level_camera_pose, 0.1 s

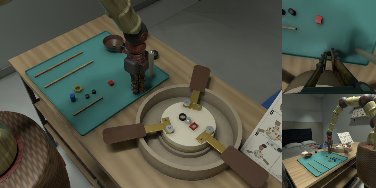R -24 841 789, 0 100 0, 60 0 80, 13. Base. Camera 868, -1 74 67, 100 1 0
R494710447500600500560500580013 B500500500

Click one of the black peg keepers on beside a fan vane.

R494709447500600500560500580000
